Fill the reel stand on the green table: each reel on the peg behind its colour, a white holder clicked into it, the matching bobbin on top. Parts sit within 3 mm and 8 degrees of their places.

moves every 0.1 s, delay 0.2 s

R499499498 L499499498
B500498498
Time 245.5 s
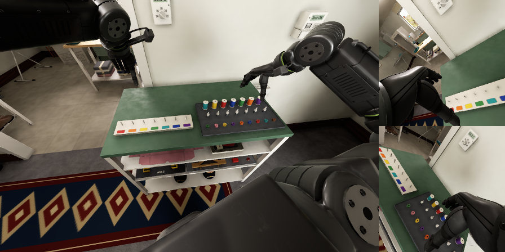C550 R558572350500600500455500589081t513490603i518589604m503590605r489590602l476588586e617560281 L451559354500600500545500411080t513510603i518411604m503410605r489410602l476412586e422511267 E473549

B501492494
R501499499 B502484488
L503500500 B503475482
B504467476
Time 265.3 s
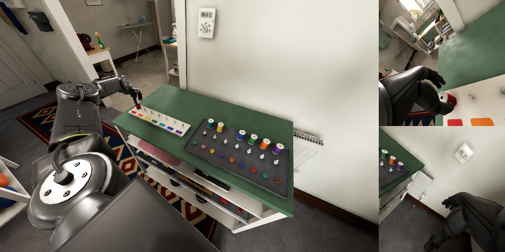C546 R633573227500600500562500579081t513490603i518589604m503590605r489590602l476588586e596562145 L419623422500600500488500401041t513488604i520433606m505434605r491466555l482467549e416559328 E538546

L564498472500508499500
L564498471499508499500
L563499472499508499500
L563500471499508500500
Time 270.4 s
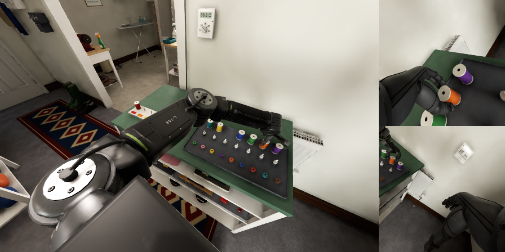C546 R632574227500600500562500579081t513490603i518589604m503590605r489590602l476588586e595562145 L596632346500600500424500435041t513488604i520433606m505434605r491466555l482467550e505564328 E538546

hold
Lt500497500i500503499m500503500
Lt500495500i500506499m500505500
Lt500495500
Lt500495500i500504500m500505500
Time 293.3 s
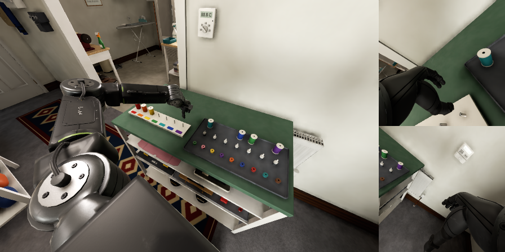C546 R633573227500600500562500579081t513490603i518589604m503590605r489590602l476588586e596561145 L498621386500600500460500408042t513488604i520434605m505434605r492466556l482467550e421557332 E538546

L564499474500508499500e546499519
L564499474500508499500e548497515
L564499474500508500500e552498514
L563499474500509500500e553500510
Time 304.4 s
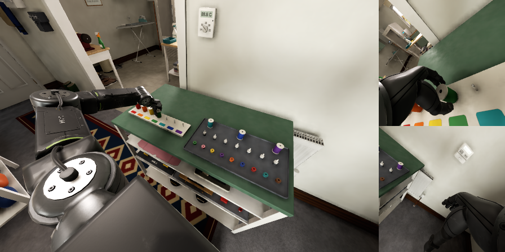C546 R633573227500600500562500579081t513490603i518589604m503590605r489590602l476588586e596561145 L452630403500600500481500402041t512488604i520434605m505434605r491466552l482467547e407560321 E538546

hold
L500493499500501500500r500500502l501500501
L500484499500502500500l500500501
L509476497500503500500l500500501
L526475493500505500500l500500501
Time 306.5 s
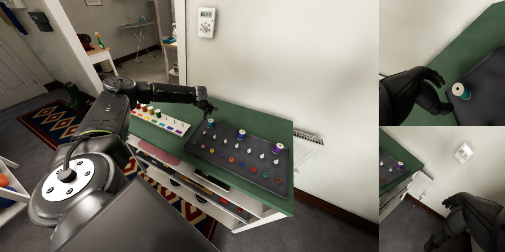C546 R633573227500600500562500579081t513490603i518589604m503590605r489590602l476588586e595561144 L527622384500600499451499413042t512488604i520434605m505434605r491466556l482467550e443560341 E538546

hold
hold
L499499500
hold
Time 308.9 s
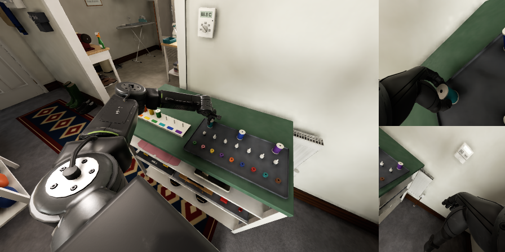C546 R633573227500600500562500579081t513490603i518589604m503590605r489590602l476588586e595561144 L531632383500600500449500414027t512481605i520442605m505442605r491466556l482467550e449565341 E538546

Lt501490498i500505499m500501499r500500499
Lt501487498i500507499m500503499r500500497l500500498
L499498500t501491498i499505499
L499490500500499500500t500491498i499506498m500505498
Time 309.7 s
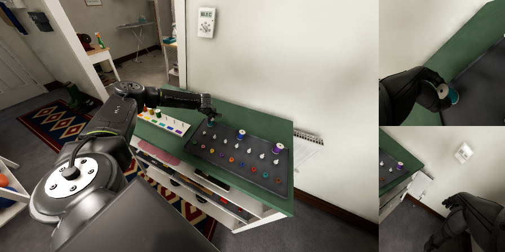C546 R633573227500600500562500579081t513490603i518589604m503590605r489590602l476588586e595561144 L531629383500600500450500413024t513480604i520443605m505444604r492466553l482467547e449564341 E538546

L444483509500493500500t501485496i498508498m500506498r500500498
L434493510499493500500t501483496i498509498m499507498r500500498l500500498
L432498511499493500500t501482495r500499498l500499498
L432500511499493500500
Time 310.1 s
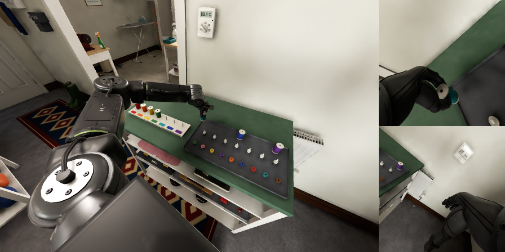C546 R633573227500600500562500579081t513490603i518589604m503590605r489590602l476588586e595561145 L516619386501600501457501410023t513480604i520443605m506444605r492467550l482467545e438559339 E538546

L432500511500493501500i499510497m500508497
L432499511500493501500
L433499511500493501500r500499499l500499500
L436500510500493500500
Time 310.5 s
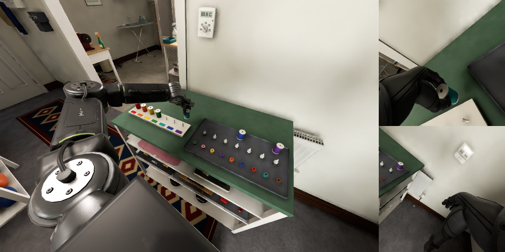C546 R633573227500600500562500579081t513490603i518589604m503590605r489590602l476588586e596561145 L496619389501600500464500407023t512479604i520443605m505444605r492466548l482466543e422559332 E538546

L440501510500493500500
L452503508500495500500
L464504506500496500500
L480503502m500507497r500499499
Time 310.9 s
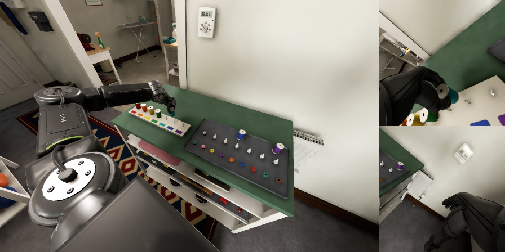C546 R633573227500600500562500579081t513490603i518589604m503590605r489590602l476588586e596561145 L472619394501600500472500404023t512479604i520443605m505444605r492465548l482465543e410559324 E538546

hold
R500500499
hold
hold
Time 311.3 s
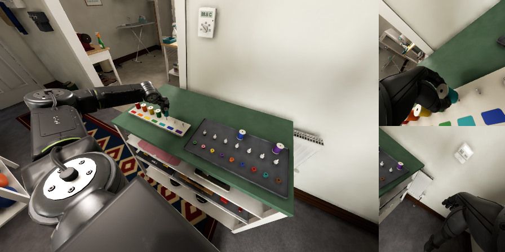C546 R633573227500600500562500579081t513490603i518589604m503590605r489590602l476588586e596561145 L465621395501600500475500403023t512479604i520443605m505444605r492464547l482465543e407559320 E538546

hold
hold
L500499499
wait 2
L499502499
L498504499
L498507499
L499508499
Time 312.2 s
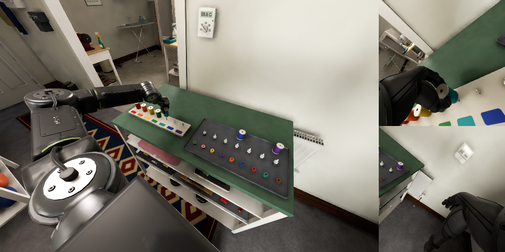C546 R633573227500600500562500579081t513490603i518589604m503590605r489590602l476588586e596561145 L465621395501600500475500403023t512479604i520443605m505444605r492464547l482465543e406559321 E538546

L500511499
L500513499
L499515499
L499514499
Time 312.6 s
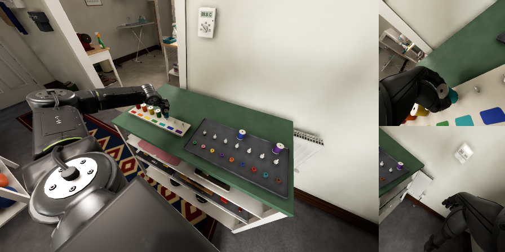C546 R633573227500600500562500579081t513490603i518589604m503590605r489590602l476588586e596561145 L465624395501600500475500403023t512479604i520443605m505444605r492464547l482465543e407559321 E538546

L499512499
L500508499
hold
L500501499
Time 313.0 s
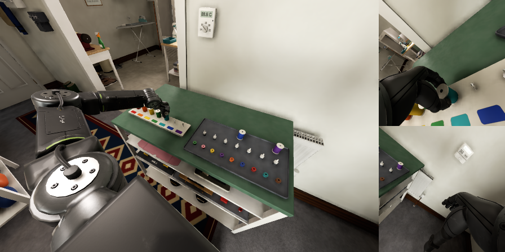C546 R633573227500600500562500579081t513490603i518589604m503590605r489590602l476588586e596561145 L465629395501600500475500403023t512479604i520443605m505444604r492464547l482465543e408560322 E538546

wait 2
Lt501491498i499505499m500503499
Lt501500500i500500501m500501500
Lt500501500i500499500m500499500
Lt500501500i500498500m500498500
Lt500501500i500498499m500498500
Lt500502500i500497500m500497500
Lt501507500i500493500m500492500r500501503l500501502
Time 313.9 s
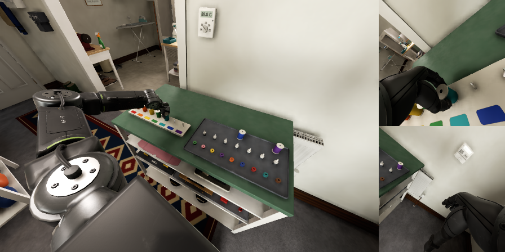C546 R633573227500600500562500579081t513490603i518589604m503590605r489590602l476588586e596561145 L465630395501600500475500403027t512482604i520441605m505442605r492464547l482465543e408560322 E538546

Ll500502503
Lt501505500r500502506l500502505
Lt500501500i500498500m500497500l500500503
Lr500500503l500500503
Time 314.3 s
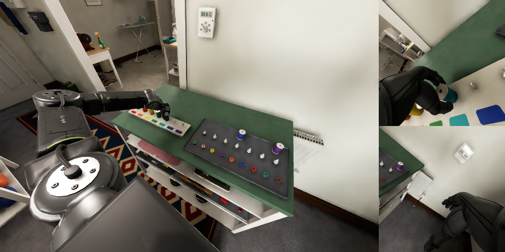C546 R633573227500600500562500579081t513490603i518589604m503590605r489590602l476588586e596561145 L465630395501600500475500403040t512487604i520435605m505435605r492465550l482466545e408560322 E538546

Lr500500502
hold
Lr500500502l501501501
L500493499
L500484499500502500500
L508477496500503500500
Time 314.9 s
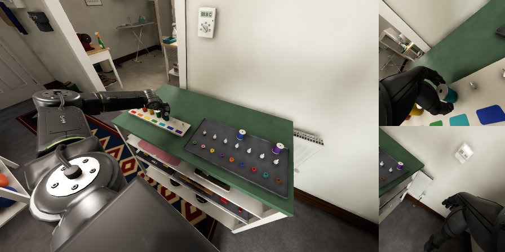C546 R633573227500600500562500579081t513490603i518589604m503590605r489590602l476588586e596561145 L465630395501600500475500403041t513488604i520434605m505433605r492466554l482467549e408560322 E538546

L523476492500505500500
L540480486500506500500
L552487483500507500500e518498517
L559493481500507500500e523497521
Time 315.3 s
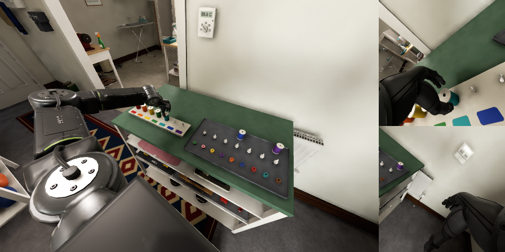C546 R633573227500600500562500579081t513490603i518589604m503590605r489590602l476588586e596561145 L467624394501600500472500404041t512488604i520434605m505433605r492466555l482468550e408559322 E538546

L561497480500508500500
L562499479500508500500
L561499479500508500500
L562499479500507500500
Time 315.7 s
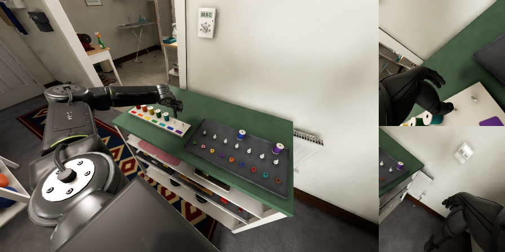C546 R633573227500600500562500579081t513490603i518589604m503590605r489590602l476588586e596561145 L487621388500600500464500407041t512488604i520434605m505433605r492466555l482468550e415559328 E538546

L561499479500507500500
L561499479500507499500e544500520
L561499479500508499500e547499518
L561499479500508499500e549498516
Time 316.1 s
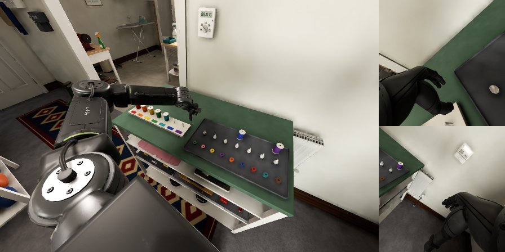C546 R633573227500600500562500579081t513490603i518589604m503590605r489590602l476588586e596561145 L508621381499600500456500410041t512488604i520434605m505433605r492466555l482468550e428560335 E538546

L561499479500508500500
L561499480500508499500
L561499480500508499500
L561500480500508499500
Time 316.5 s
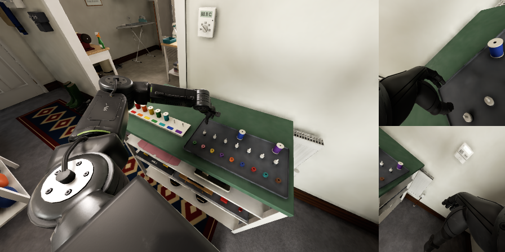C546 R633573227500600500562500579081t513490603i518589604m503590605r489590602l476588586e596561145 L529620374500600500448500415041t512488604i520434605m505433605r492466555l482468550e444559341 E538546

L561499479501507500500
L559501480501507500500e554503497
Re500498499 L555503481501507499500e552503495
L546506485500506499500
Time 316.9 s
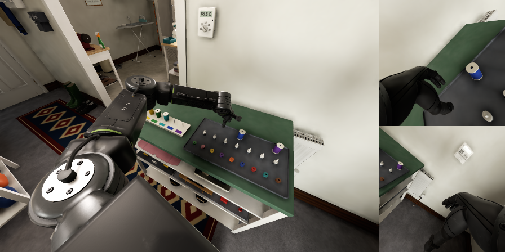C546 R633572227500600500562500579081t513490603i518589604m503590605r489590602l476588586e596561145 L548620368500600499441499420041t512488604i520434605m505433605r492466555l482468550e462560343 E538546

L533511489500505499500
L519510494
L508507497
hold
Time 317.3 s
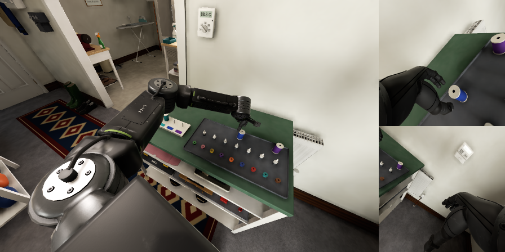C546 R633573227500600500562500579081t513490603i518589604m503590605r489590602l476588586e595561145 L568622361499600500434499425041t512488604i520434605m505433605r492466555l482468550e478562340 E538546

hold
hold
hold
hold
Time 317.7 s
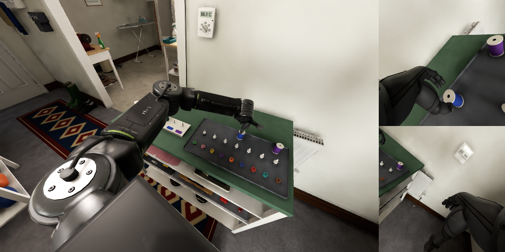C546 R633573227500600500562500579081t513490603i518589604m503590605r489590602l476588586e595561144 L570624360500600500433500426041t512488604i520434605m505433605r492466555l482468550e480563340 E538546

hold
L497499501
hold
hold
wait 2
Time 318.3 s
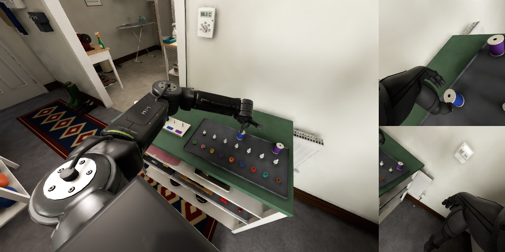C546 R633573227500600500562500579081t513490603i518589604m503590605r489590602l476588586e595561144 L570624361500600500433500426041t512488604i520434605m505433605r492466555l482468550e480563340 E538546

L499508499
L498516499
L498522499
L498520500
L499513500
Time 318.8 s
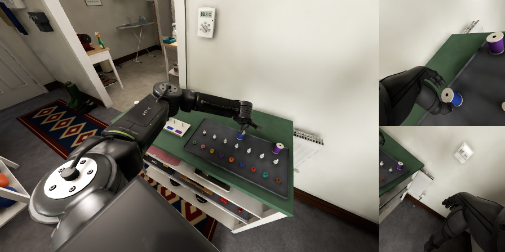C546 R633573227500600500562500579081t513490603i518589604m503590605r489590602l476588586e595561145 L570628360500600500433500426041t512488604i520434605m505433605r492466555l482468550e480565340 E538546

hold
hold
hold
Lt500497500i500503500m500502501
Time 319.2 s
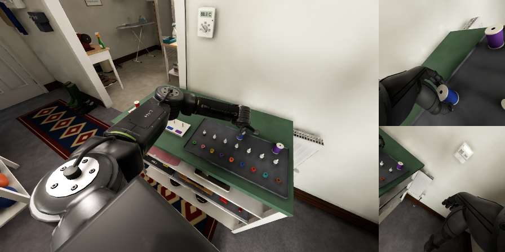C546 R633573227500600500562500579081t513490603i518589604m503590605r489590602l476588586e595561144 L570632360500600500433500426041t512488604i520434605m505433605r492466555l482468550e481568339 E538546

Lt500495500i500505500m500504501
Lt500495500i500505500m500504500
Lt500496500i500505500m500505500
Lt500496500i500505500m500505500
Lt500496500i500505500m500505500
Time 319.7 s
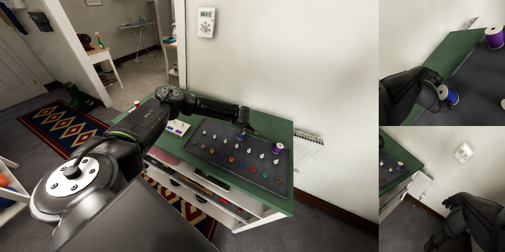C546 R633573227500600500562500579081t513490603i518589604m503590605r489590602l476588586e595561144 L570632360500600500433500426033t513483604i520438605m505437605r492466555l482468550e481568339 E538546

Lt500496500i500505500m500505500
Lt500501500i500501500m500505500
Lm500505500
Lt501492499i499504499m500502499
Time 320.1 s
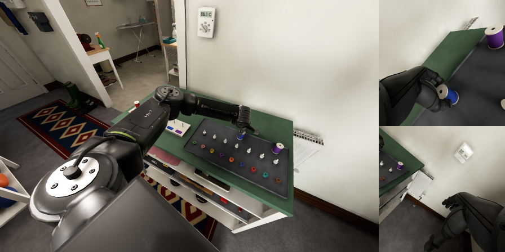C546 R633573227500600500562500579081t513490603i518589604m503590605r489590602l476588586e595561144 L570632360500600500433500426026t513481605i520442606m505442605r492466555l482468550e481568339 E538546

Lt501484496i499507498m500504497r500500497l500499498
Lt501486497i499505499m500502498l501500498
L498498500t501487497i499506498m500504498
L498490500500499500500i499508498m500505498r500500498l500500498
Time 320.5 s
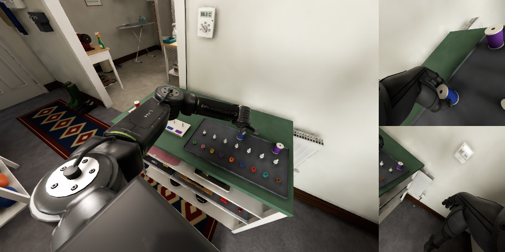C546 R633573227500600500562500579081t513490603i518589604m503590605r489590602l476588586e595561144 L570632360500600500433500426024t513480604i520443605m505443605r492466554l482467549e481568339 E538546

L497480500500498500500t501487497m500506498r500500498l500500498e499486502
L491468502500496500500r500500498e492481504
L481464505500495500500r499500498l500500498e483479506
L465470509500494500500t501485496i499509498m500506498r499500498
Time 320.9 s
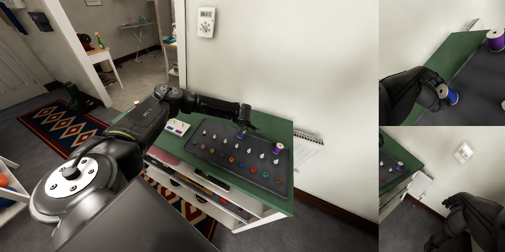C546 R633573227500600500562500579081t513490603i518589604m503590605r489590602l476588586e595561144 L570629360500600500434500425024t513480604i520443605m505443605r492466552l482467547e480566339 E538546

L450481514500493500500t502483496m500507498r500500498l500499498
L439491517500493500500t502482495i499510497r500499498
L436497518500493500500
L435499518499493500500l500499499e445496499
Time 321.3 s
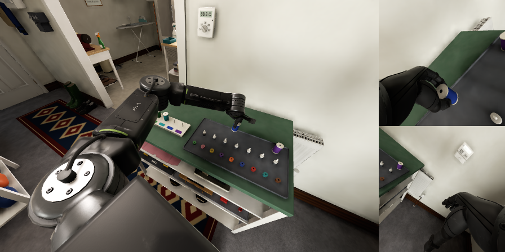C546 R632573227500600500562500579081t513490603i518589604m503590605r489590602l476588586e595561145 L558619364501600500440501420023t512479604i520443605m505443605r492466549l482467544e471560342 E538546

L436500517499493501500r500499499e448495496
L436500517499492501500e447497492
L436500518500492501500e448500489
L435500518500492500500e448499486
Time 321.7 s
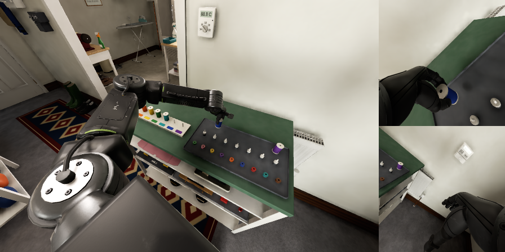C546 R633573227500600500562500579081t513490603i518589604m503590605r489590602l476588586e596561144 L536618370501600500447501415023t512479604i520443605m505443605r492465548l482466543e451559342 E538546

L435500518500493500500e452497484
L436500517499493500500
L437500517500493501500
L437500517500493501500
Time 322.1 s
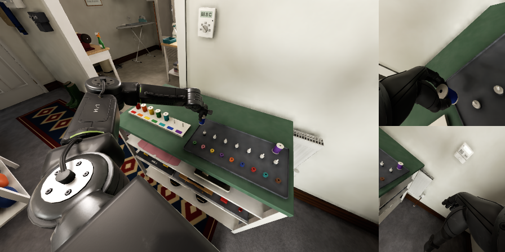C546 R633573227500600500562500579081t513490603i518589604m503590605r489590602l476588586e596561144 L515618377501600500455501411023t512479604i520443605m505443605r492465547l482465543e433559338 E538546

L437500517500493501500
L440501516500493500500
L445502515500494500500
L457504512500495500500
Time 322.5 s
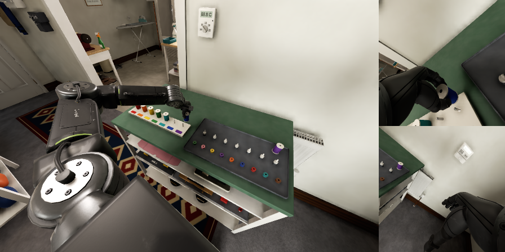C546 R633573227500600500562500579081t513490603i518589604m503590605r489590602l476588586e596561145 L493619383500600500462500407023t512479604i520443605m505443605r492465547l482465543e418559330 E538546

L469505509500496501500
L483504504
hold
L498500500
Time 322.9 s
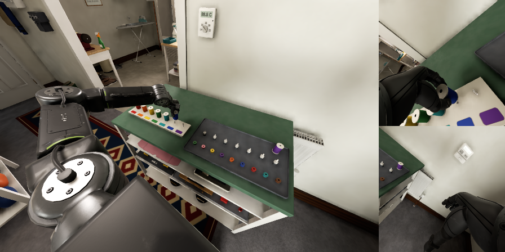C546 R633573227500600500562500579081t513490603i518589604m503590605r489590602l476588586e596561145 L479620388500600500468500405023t512479604i520443605m505443605r492465547l482465543e411559324 E538546

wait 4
L500499498
hold
hold
L500499499t503482495r500499499l500499500
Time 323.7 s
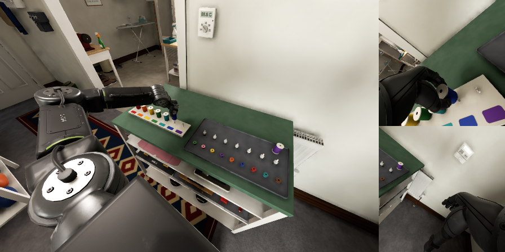C546 R633573227500600500562500579081t513490603i518589604m503590605r489590602l476588586e596561145 L478621388500600500468500405023t512479604i520443605m505443605r492465547l482465543e410559324 E538546

hold
hold
L499502499
L499504499
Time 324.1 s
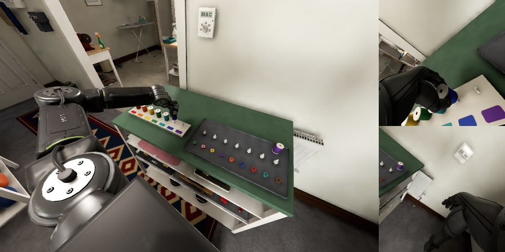C546 R633573227500600500562500579081t513490603i518589604m503590605r489590602l476588586e596561145 L478621388500600500468500405023t513479604i520443605m505444605r492464547l482465543e410559324 E538546

L498507499
L499508499
L499511499
L500513499
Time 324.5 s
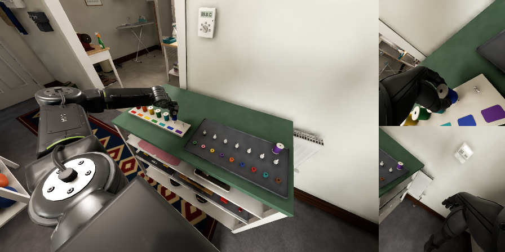C546 R633573227500600500562500579081t513490603i518589604m503590605r489590602l476588586e596561145 L478622388500600500468500405023t513479604i520443605m505444605r492464547l482465543e410559324 E538546

L499515499
L499514499
L499512499
L500508500
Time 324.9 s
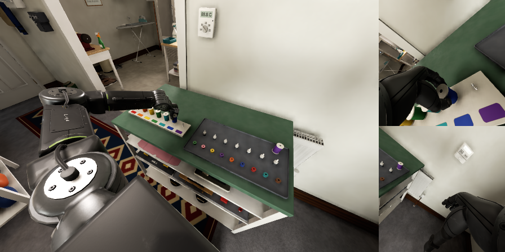C546 R633573227500600500562500579081t513490603i518589604m503590605r489590602l476588586e596561145 L478627388500600500468500405023t513479604i520443605m505444605r492464547l482465543e411560324 E538546

L500504499
hold
hold
hold
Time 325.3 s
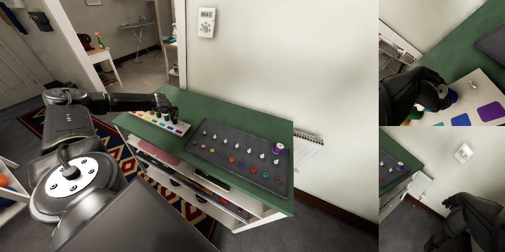C546 R633573227500600500562500579081t513490603i518589604m503590605r489590602l476588586e596561145 L478630388500600500468500405023t513479604i520443605m505444605r492464547l482465543e411561325 E538546

Lt501491498i499505499m500503499
Lt501500500i500500501m500501500
Lt500501500i500499500m500499500
Lt500501500i500498500m500498500
Lt500502500i500498499m500498500
Lt500502500i500497500m500497500
Lt500508500i500493500m500492500r500501503l500502502
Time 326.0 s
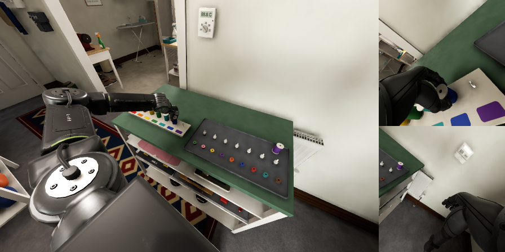C546 R633573227500600500562500579081t513490603i518589604m503590605r489590602l476588586e596561145 L478630388500600500468500405027t513481605i520442605m505442605r492464547l482465543e411561325 E538546

Lt500506500l500501502
Lr500502506l501502504
Lt500501500r500500504l500501502
hold
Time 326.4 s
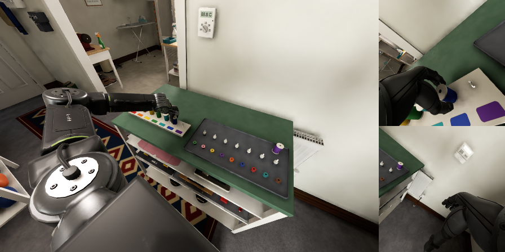C546 R633573227500600500562500579081t513490603i518589604m503590605r489590602l476588586e596561145 L478630387500600500468500405039t513487605i520436605m505435605r492465549l481466544e411561325 E538546

Lr500500502l500500501
hold
Ll501500501
L500493500r500500501l500500501
L500483500500502499500l500500501
L509476496500503499500l500500501
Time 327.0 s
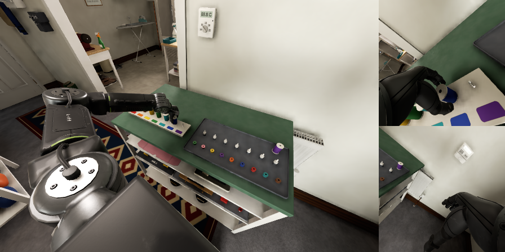C546 R633573227500600500562500579081t513490603i518589604m503590605r489590602l476588586e596561145 L478630387500600500468500405041t512488605i520434605m505433605r492465554l482467547e411561325 E538546

L524475490500505500500r500501501l501500502
L542480483500506500500
L555487479500508500500l500500501e525497520
L561494477500508500500e533496524
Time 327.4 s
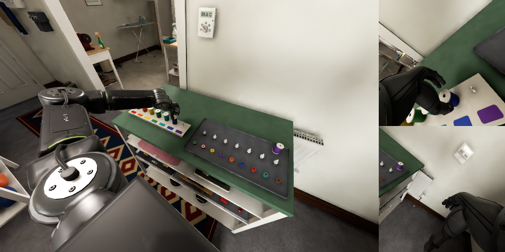C546 R633573227500600500562500579081t513490603i518589604m503590605r489590602l476588586e596561145 L481624386500600500466500406041t512488605i520434605m505433605r492466555l482467549e411560325 E538546

L563497476500508500500
L563499475500508500500
L563499475500508500500
L563500475500508499500
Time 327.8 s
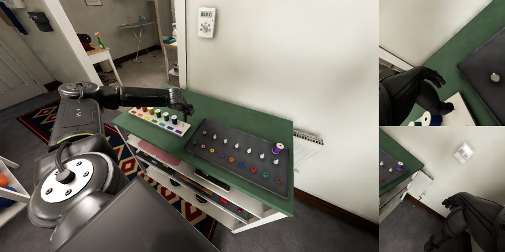C546 R633573227500600500562500579081t513490603i518589604m503590605r489590602l476588586e596561145 L501620379500600500457500410041t512488605i520434605m505433605r492466555l482467550e421559332 E538546

L563499476500508499500
L562499476500509499500e551501515
L562499475500509500500e553501512
Re500501501 L563499476500508500500e556501510
